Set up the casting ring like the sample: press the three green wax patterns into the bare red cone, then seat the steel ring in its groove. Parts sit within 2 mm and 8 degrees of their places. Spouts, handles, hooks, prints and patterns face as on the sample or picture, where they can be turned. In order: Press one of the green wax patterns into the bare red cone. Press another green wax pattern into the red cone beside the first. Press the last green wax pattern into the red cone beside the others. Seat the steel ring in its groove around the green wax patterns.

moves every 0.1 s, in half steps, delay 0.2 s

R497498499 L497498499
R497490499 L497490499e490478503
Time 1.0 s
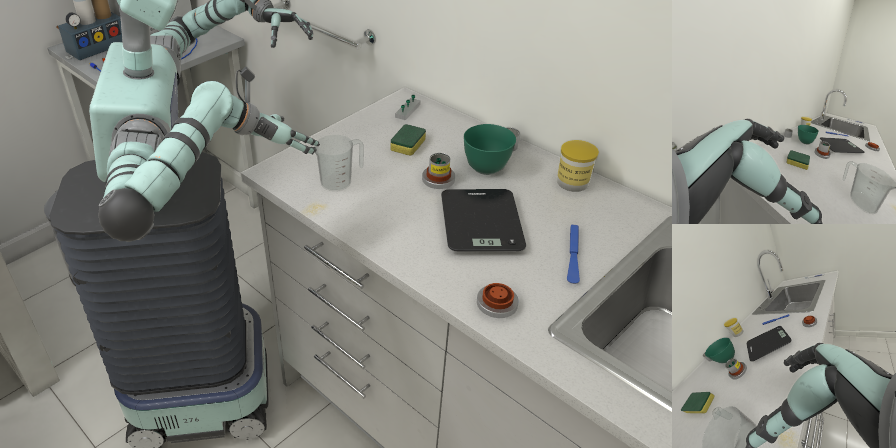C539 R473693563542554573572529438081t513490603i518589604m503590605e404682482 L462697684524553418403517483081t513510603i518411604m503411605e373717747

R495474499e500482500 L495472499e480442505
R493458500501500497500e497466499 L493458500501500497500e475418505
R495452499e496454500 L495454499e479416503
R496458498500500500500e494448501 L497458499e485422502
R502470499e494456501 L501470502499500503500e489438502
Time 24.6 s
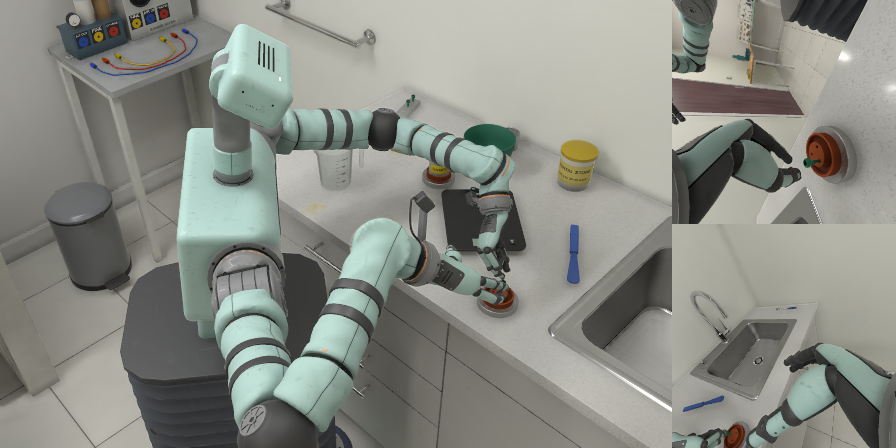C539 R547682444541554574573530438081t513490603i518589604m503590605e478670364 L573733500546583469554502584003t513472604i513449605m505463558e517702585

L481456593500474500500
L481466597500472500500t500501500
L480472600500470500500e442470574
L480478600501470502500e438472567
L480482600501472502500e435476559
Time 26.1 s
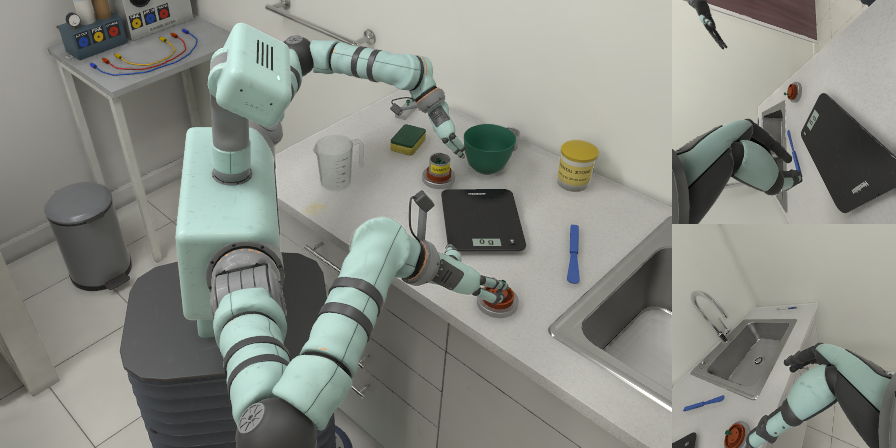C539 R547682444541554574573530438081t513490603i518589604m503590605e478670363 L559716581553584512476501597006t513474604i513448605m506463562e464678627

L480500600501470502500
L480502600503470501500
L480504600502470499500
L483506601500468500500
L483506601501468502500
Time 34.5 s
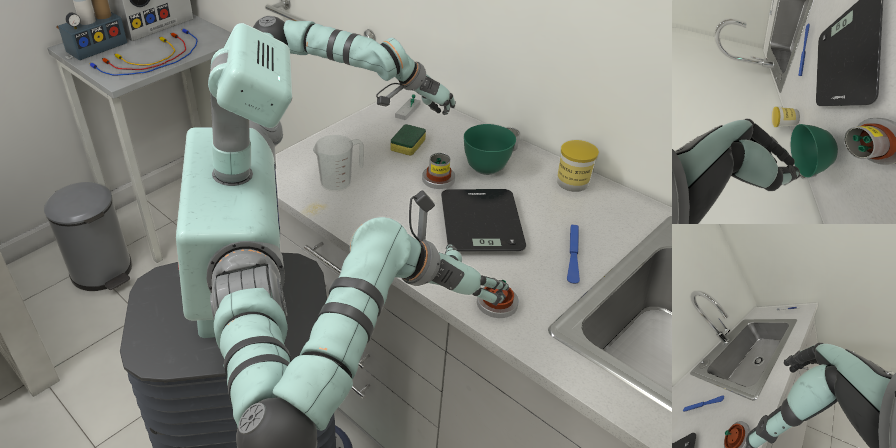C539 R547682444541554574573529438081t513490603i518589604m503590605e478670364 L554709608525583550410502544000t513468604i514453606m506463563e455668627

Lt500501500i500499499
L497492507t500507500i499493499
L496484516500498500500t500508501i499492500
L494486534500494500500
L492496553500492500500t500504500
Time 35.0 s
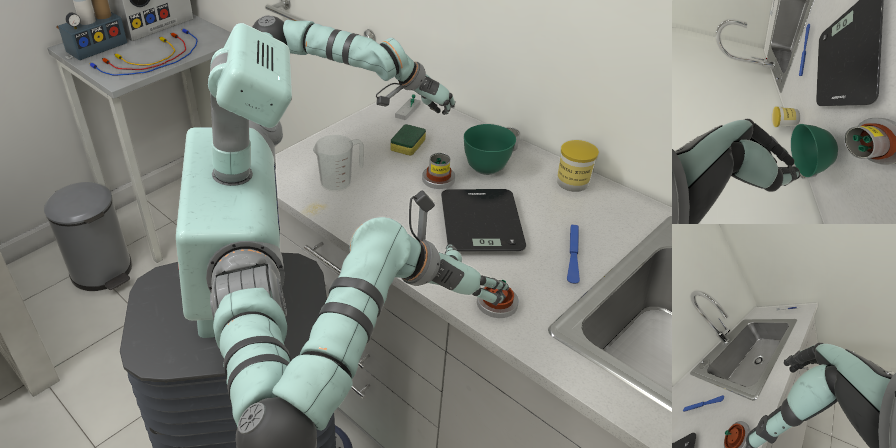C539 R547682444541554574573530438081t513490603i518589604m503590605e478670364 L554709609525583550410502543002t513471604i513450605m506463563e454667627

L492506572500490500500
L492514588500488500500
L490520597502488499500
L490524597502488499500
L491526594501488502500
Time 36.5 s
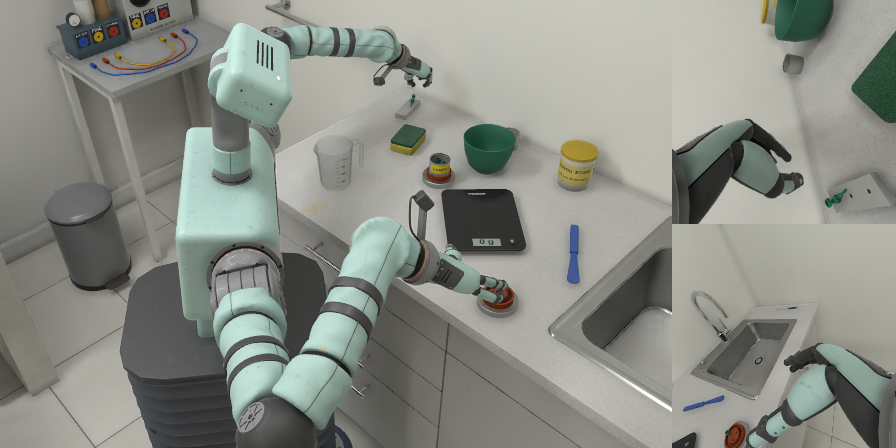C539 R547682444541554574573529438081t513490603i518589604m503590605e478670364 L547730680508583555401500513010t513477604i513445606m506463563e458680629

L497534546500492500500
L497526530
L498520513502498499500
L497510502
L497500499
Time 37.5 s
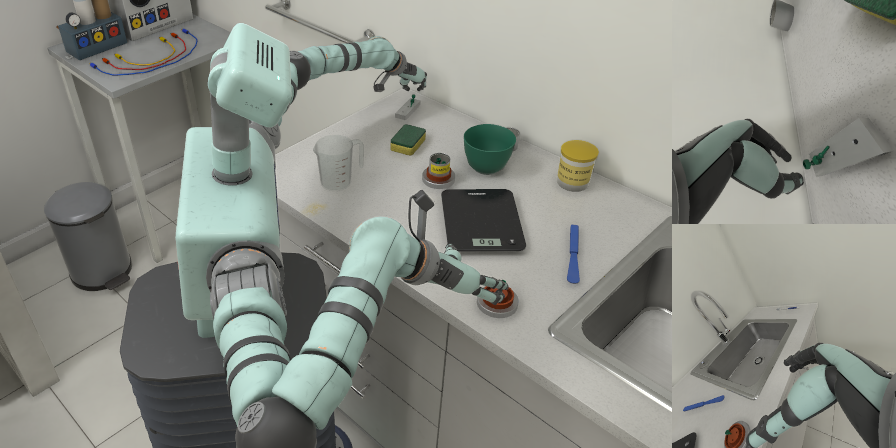C539 R547682444541554574573529438081t513490603i518589604m503590605e478670364 L546742694504583556400500506010t513477604i513445606m506463563e466691627

L499516498
L496512498
L498506497
L498500497
L499498498
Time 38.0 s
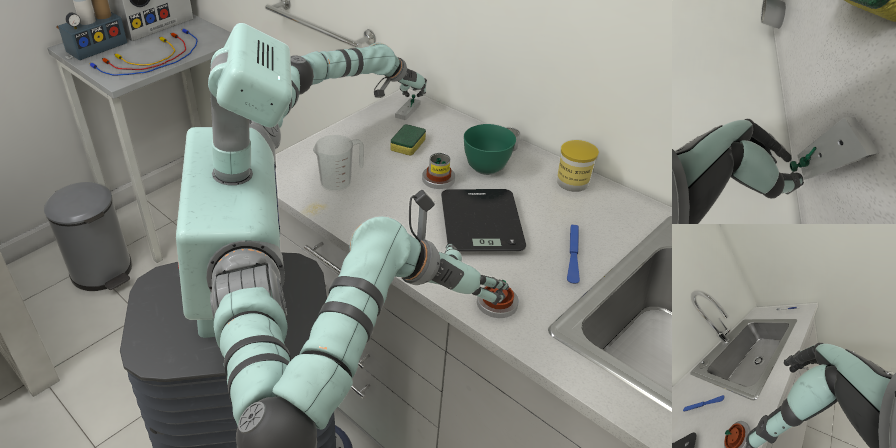C539 R547682444541554574573529438081t513490603i518589604m503590605e478670364 L545747694503583556400499506010t513477604i513445606m506463563e467694627

hold
hold
L496494498501500497500t500497500i500504500
Lt500495500i500506500
L496494498i501506500
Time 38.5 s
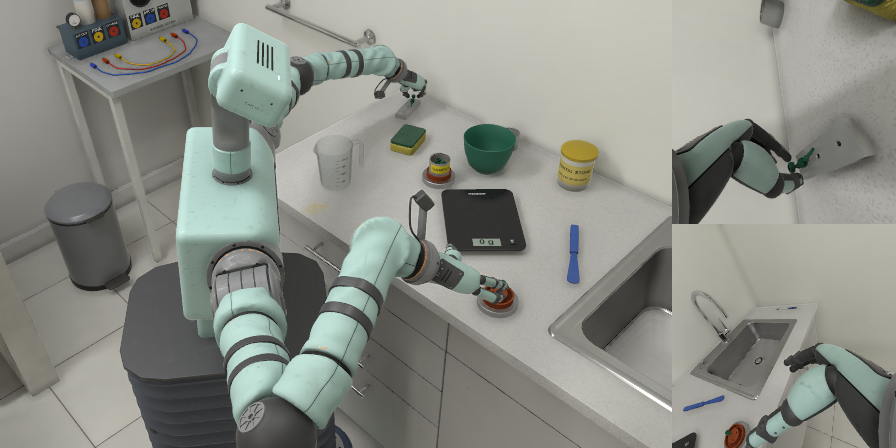C539 R547682444541554574573529438081t513490603i518589604m503590605e478670364 L546747694503583556400500506009t513477604i513446606m506463563e467694627

Lt500496500i501505499
Lt500496500
Lt500499500
Li500503499m500500499
Lt500499499m500500498
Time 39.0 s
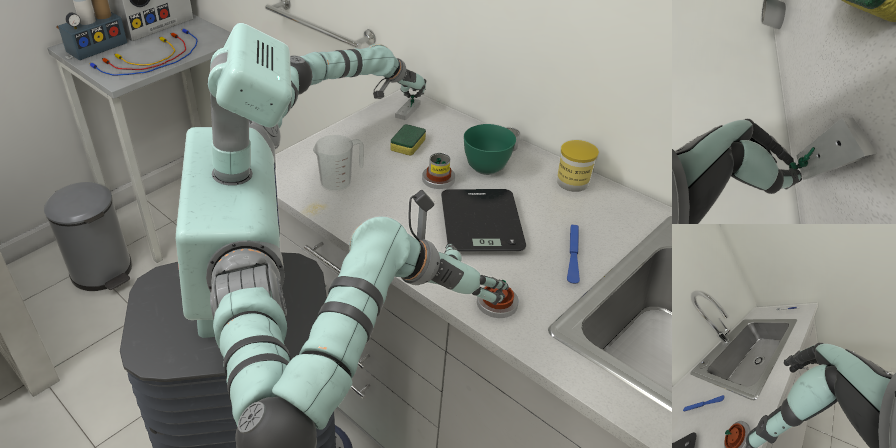C539 R547682444541554574573529438081t513490603i518589604m503590605e478670364 L545747694504583556400500506002t513472605i514451605m506463563e466694627

L497492499
L497488499i500502500
L499484498
L498478497
L496474498e499480503
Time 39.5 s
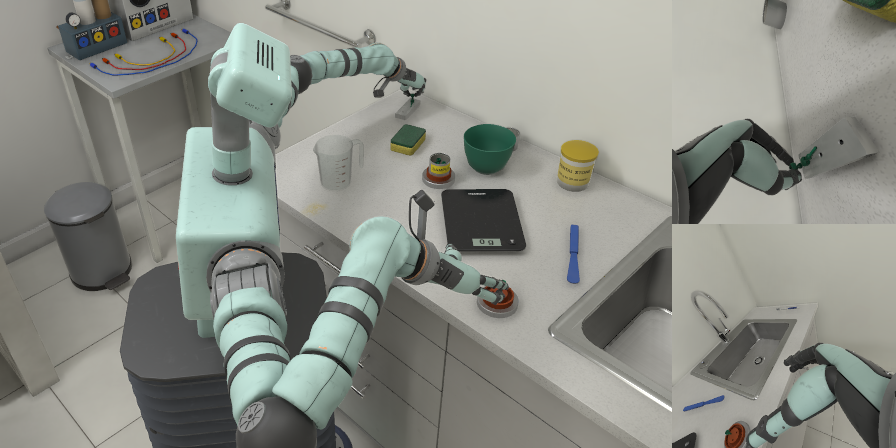C539 R547682444541554574573529438081t513490603i518589604m503590605e478670364 L545745694504583556400500506003t513473604i513452606m506463561e466693627

L497472499
L499474498
L499478498
L499486498
hold
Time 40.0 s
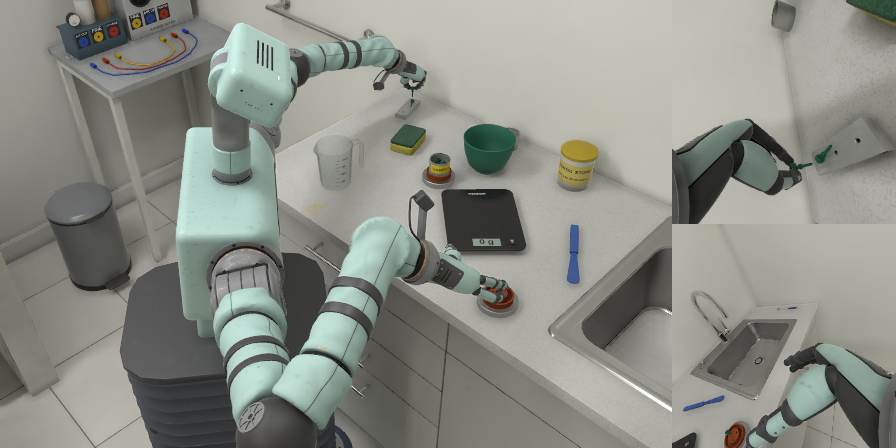C539 R547682444541554574573529438081t513490603i518589604m503590605e478670364 L545740694504583556400500506003t513473604i513452606m506463561e466689628

hold
L498484492t501497499i501503499m500500499
L501472486t501496499i501504499m500500498
L507462468500502500500
L512460449500506500500m500500498
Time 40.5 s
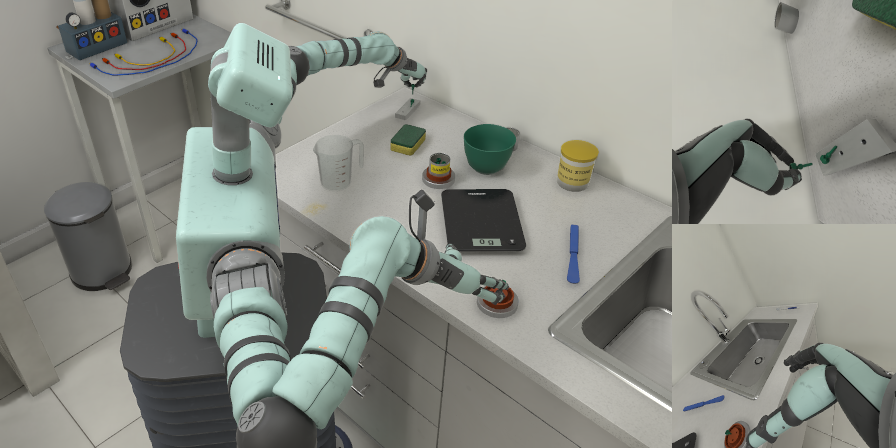C539 R547682445541554573573529438081t513490603i518589604m503590605e478670364 L546737693504583556400500506002t513473604i514452606m506463560e464687628

L517460427502508499500
L523462410500510500500
L524466402500510500500
L524472400499510498500
L524476400499510498500
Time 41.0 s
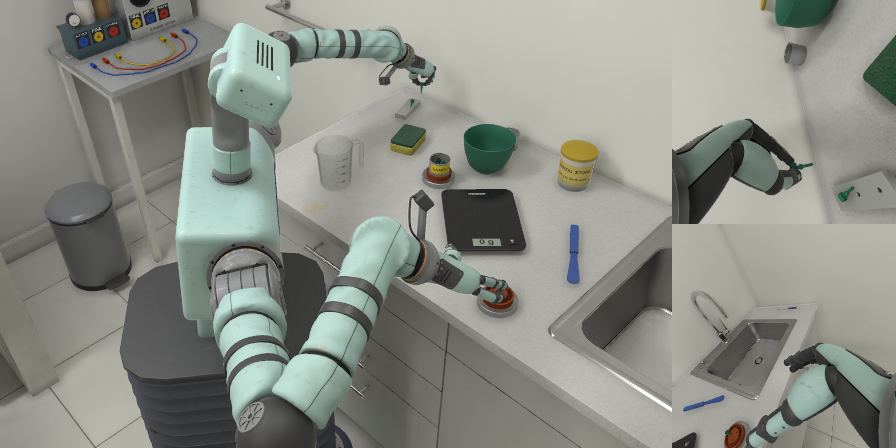C539 R547682444541554573573529438081t513490603i518589604m503590605e478670364 L551727673508582556401500514002t513472604i514453606m506463558e458677628

L524478400500510500500
L523482398500512500500
L520484397500512500500
L519484398500510500500
L519484398500510500500
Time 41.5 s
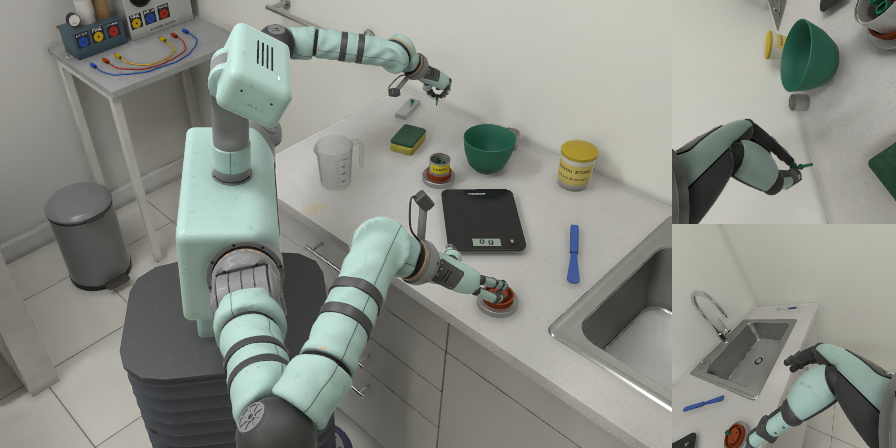C539 R547682444541554573573529438081t513490603i518589604m503590605e478670364 L558722646514582556403500523002t513472604i514453606m506463558e458674628

L516488398500510500500
L518490397499512498500
L516490398499512498500
L514490399500510500500e545514494
L513490397500510500500
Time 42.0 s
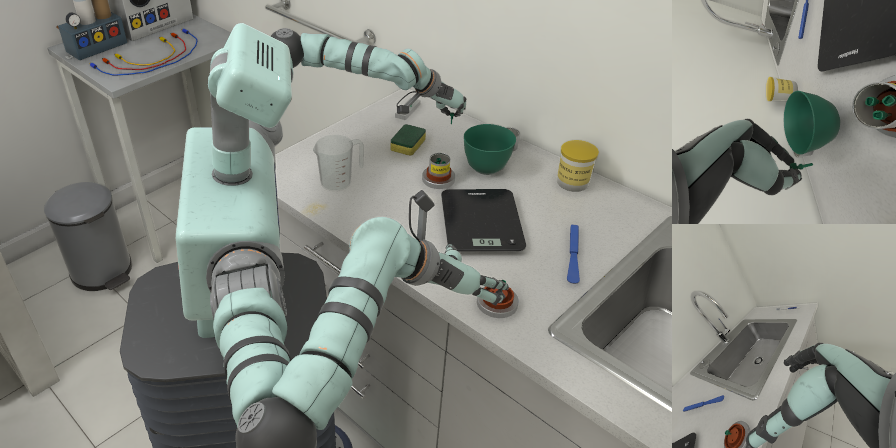C539 R547682444541554574573529438081t513490603i518589604m503590605e478670364 L564720617520581555406501533002t513472604i514453606m506463558e465678627

L513492397500510500500
L512494398500510500500
L512494398500512500500
L509494397500512500500
L509496397500510500500
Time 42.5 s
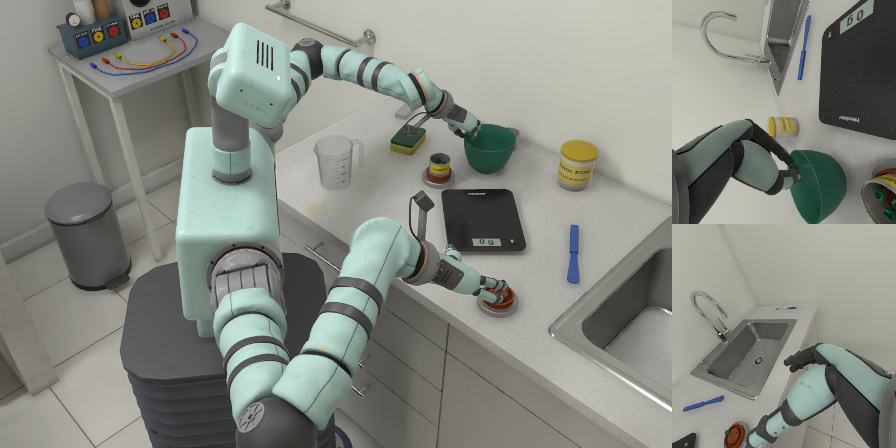C539 R547682444541554573573529438081t513490603i518589604m503590605e477669364 L568718589525581553409500542002t513472604i514453606m506463558e480683623

L507498398500510500500
L506498396500512500500
L506498396500512500500
L504500397500510500500
L503502398499510498500
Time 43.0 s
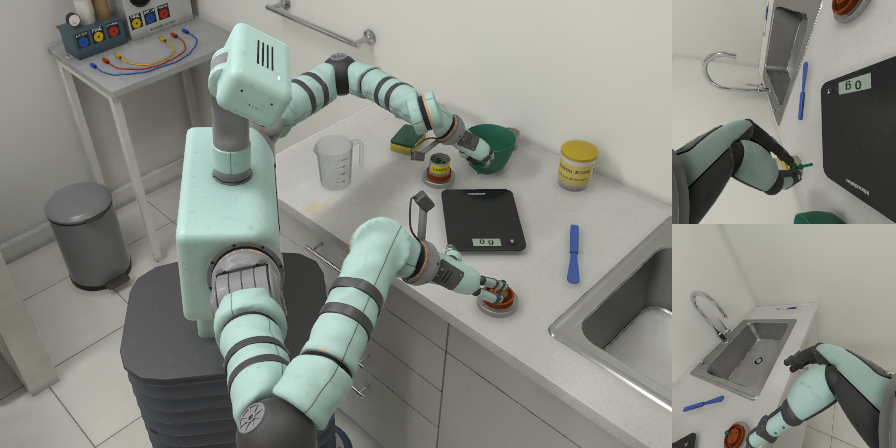C539 R547682444541554573573529438081t513490603i518589604m503590605e477669364 L571718560530581551414500551002t513472604i514453606m506463558e498688612

L502502397501510497500
L502504397502510499500
L500506398500510500500
L498508399500510500500
L498510399500512500500
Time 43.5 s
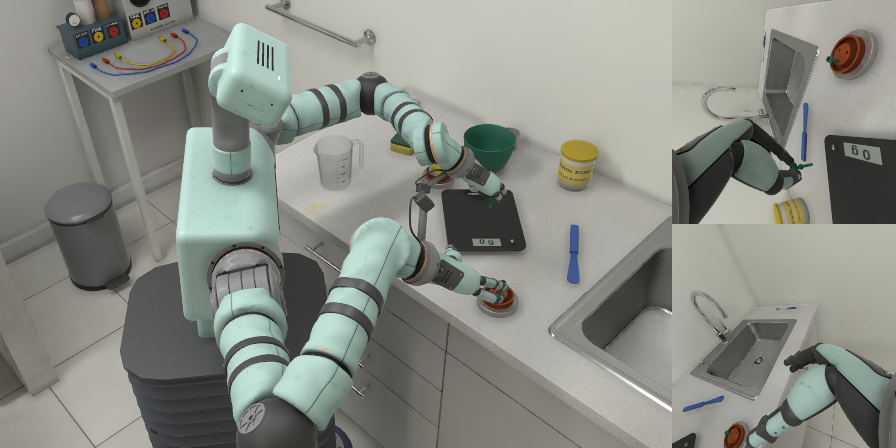C539 R547682444541554574573529438081t513490603i518589604m503590605e477669364 L573720531535580549419500558002t513472604i514453606m506463558e514691593

L496512400499512498500e534506424
L496516403499510498500
L495520410500510500500
L496524419500510500500
L495528436499508498500
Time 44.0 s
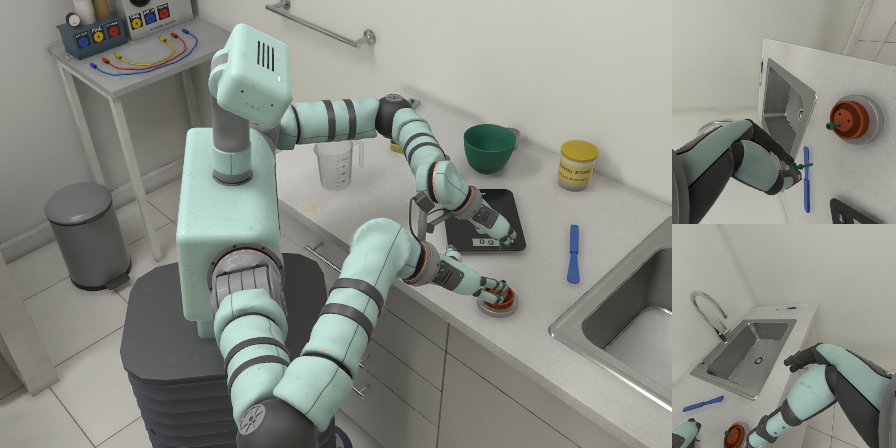C539 R547682444541554574573530438081t513490603i518589604m503590605e478670364 L573725504539580546425499566002t513472604i514453606m506463558e524694572

L494528455
L496524477
L498518492500502500500
L497508499
hold
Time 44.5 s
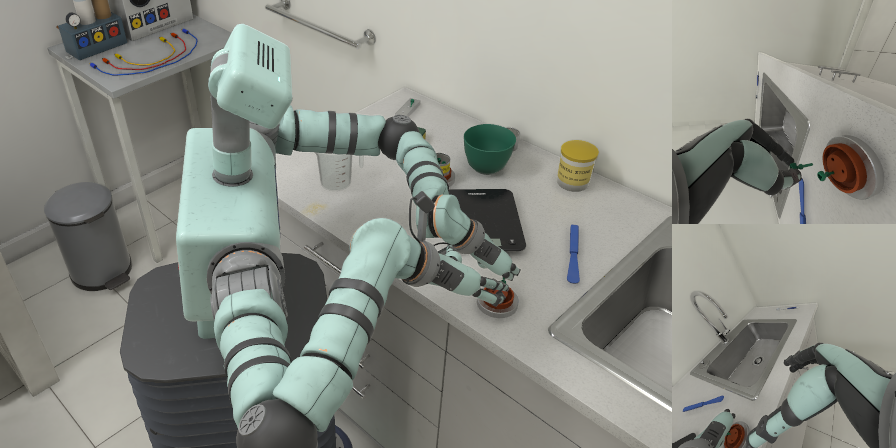C539 R547682444541554574573530438081t513490603i518589604m503590605e478669364 L573733492541580544427499569002t513472604i514453606m506463558e525698562

hold
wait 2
L498498504
L497498507
hold
hold
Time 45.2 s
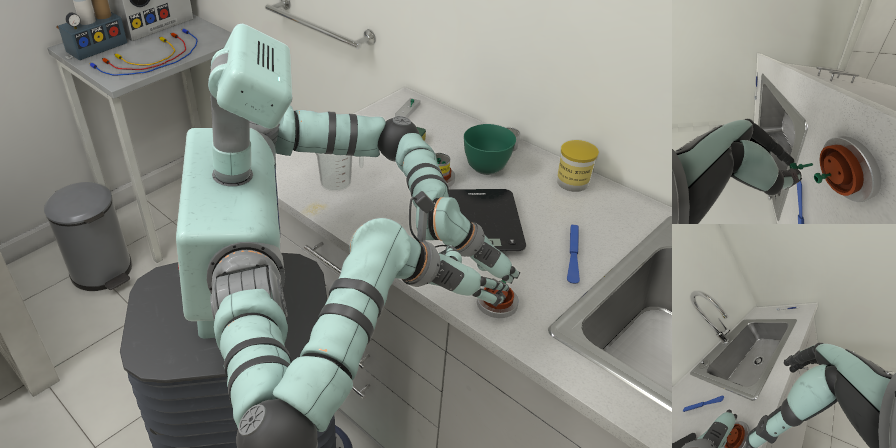C539 R547682444541554574573530438081t513490603i518589604m503590605e478669364 L573733493541580544427499569002t513472604i514453606m506463558e525698563

hold
L498508501498500497500
L499520503494500494500
L498524504495502496500
L498520504
L497512502499500498500
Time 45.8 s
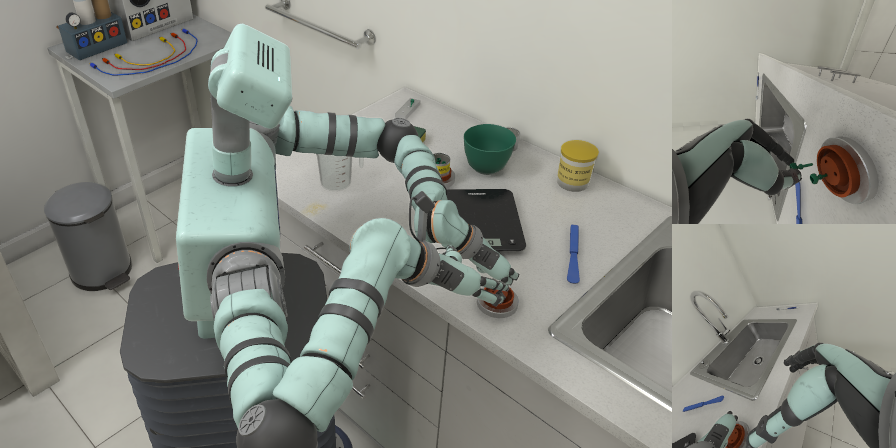C539 R547682444541554574573530438081t513490603i518589604m503590605e478669364 L573736493543580542428503569002t513472604i514453606m506463558e524701564

L498506501
L498502501
hold
hold
hold
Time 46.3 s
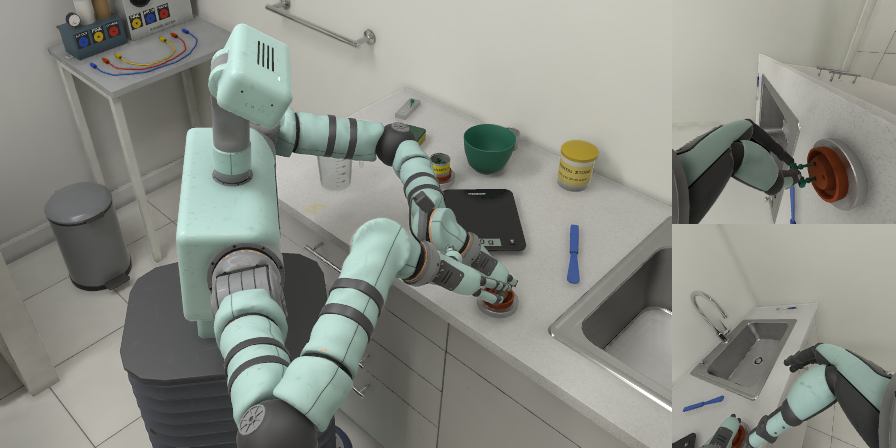C539 R547682444541554574573530438081t513490603i518589604m503590605e478670364 L573740493544580542428504569002t513472604i514453606m506463558e523703564

L497498502
L497498502501500502500
L497500502
L498500501
L498502501
L497502502
hold
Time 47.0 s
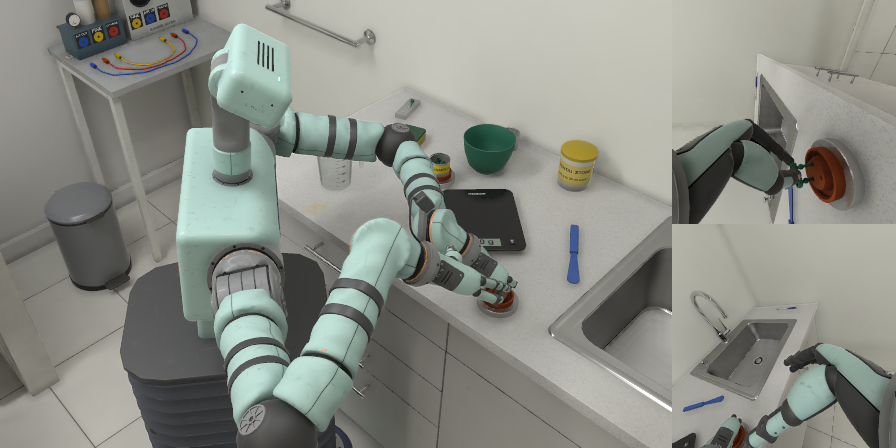C539 R547682444541554574573530438081t513490603i518589604m503590605e478670364 L573740493543580542428503569002t513472604i514453606m506463558e523703564

hold
hold
L498500501
L498502501
L497502502
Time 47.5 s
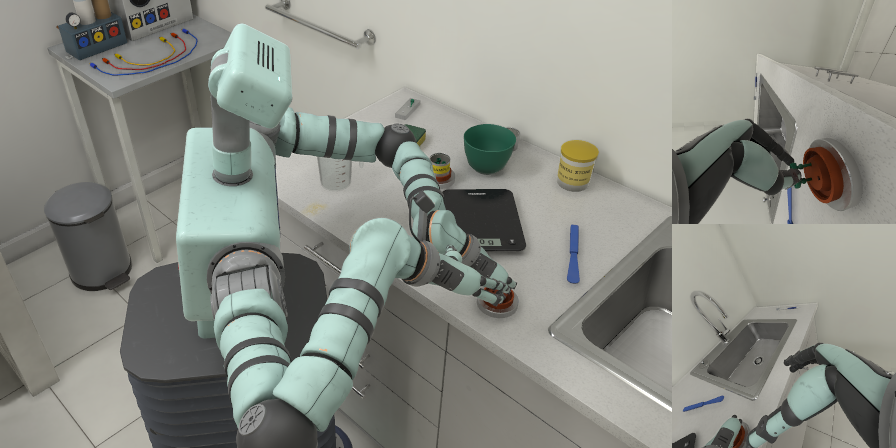C539 R547682444541554574573530438081t513490603i518589604m503590605e478670364 L573741493543580542428503569002t513472604i514453606m506463558e523704564

L498502504
L498502504
L498502501
hold
hold
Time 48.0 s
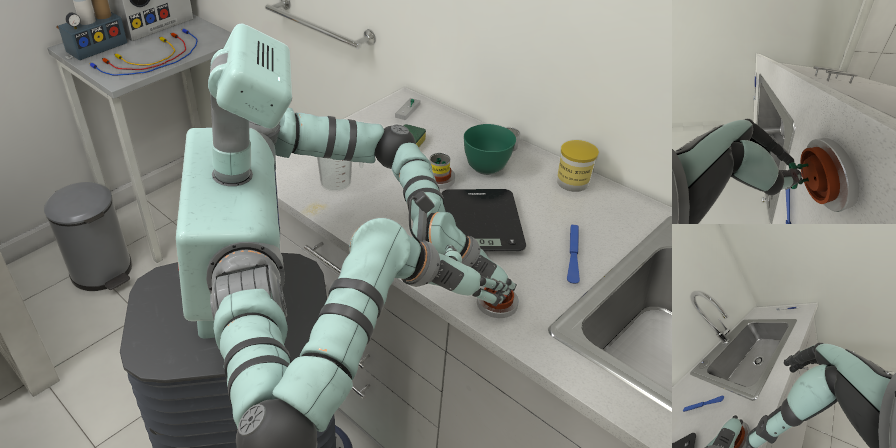C539 R547682444541554574573530438081t513490603i518589604m503590605e478669364 L573742493543580542428503569002t513472604i514453606m506463558e523704564

hold
L499498503t501498500i500502499
Lt501500500i500501500
L499496503t500501500i500499500
L497494502t500502500i500498500
L497486502i500498500
L498478504
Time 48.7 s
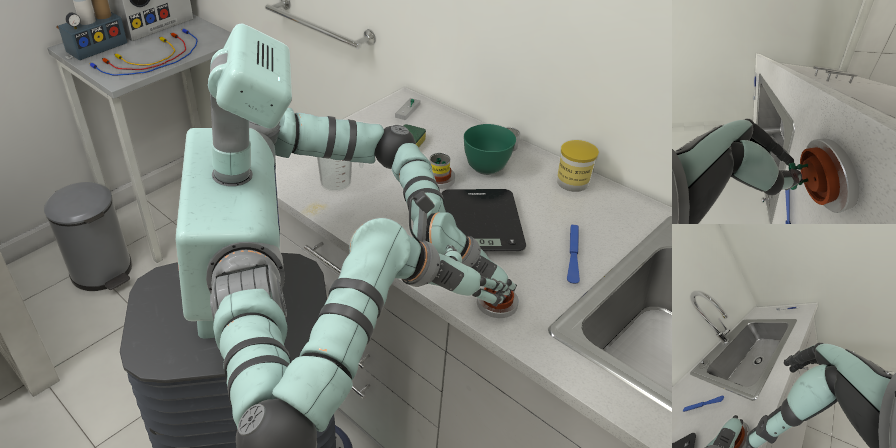C539 R547682444541554574573530438081t513490603i518589604m503590605e478669364 L573742493543580542428503569004t513474604i514452606m506463558e523704564

L498462504i500496500m500500501
L500446507t500499500m500500502e507468503
L504438530500498500500i499498500m500501503e504462523
L508440560500494500500e497466546
L512448583500494500500m499500502e489472564
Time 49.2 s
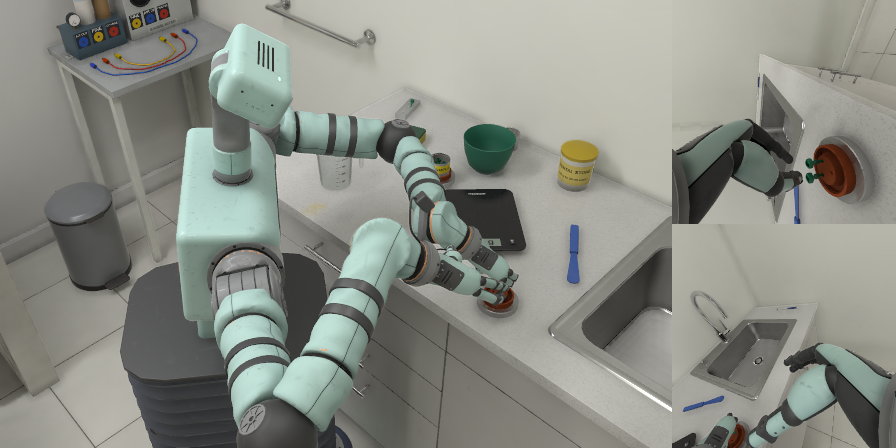C539 R547682444541554574573530438081t513490603i518589604m503590605e478670364 L573733494543580542428503569007t513475604i514448606m506463559e524698567

L515458596500492500500
L514468601498492501500
L510472603498492501500
L508478604500492500500m500500501
L508482604501492502500
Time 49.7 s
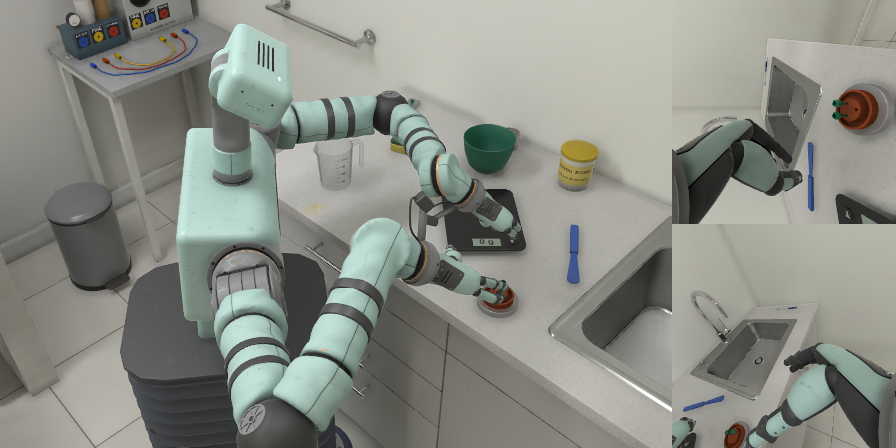C539 R547682444541554574573530438081t513490603i518589604m503590605e478670364 L577722518540580544424503564006t513474604i513448606m505464562e518692587

L507484605499492503500
L503488607498492501500
L503490607500492500500
L500490607500490500500
L498492606498490501500
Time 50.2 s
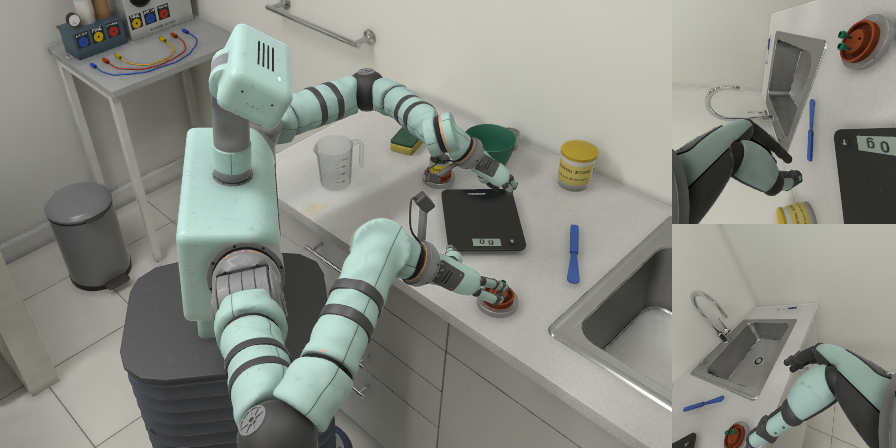C539 R547682444541554574573530438081t513490603i518589604m503590605e478670363 L579718547536581546419503559006t513474604i513448606m505464562e505689606

L495494605499492503500
L494496604501492502500
L492498605500492500500
L491498606500492500500
L488500605498492501500
